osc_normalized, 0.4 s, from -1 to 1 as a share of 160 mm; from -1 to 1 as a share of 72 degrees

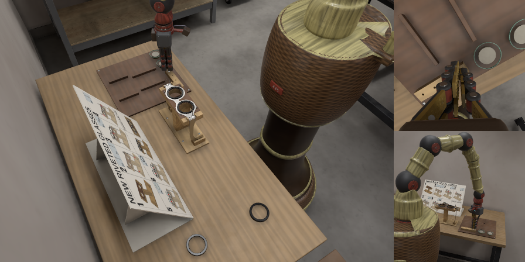R 437 -371 47, 1 0 -100, -56 -83 0, 1. Base. Camera 860 465 858, -34 -49 -80, -83 56 1

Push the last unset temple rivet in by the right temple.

[0.002, -0.005, 0.020, 0.000, 0.000, 0.000, 1.00, 0.000, 0.000, 0.000]
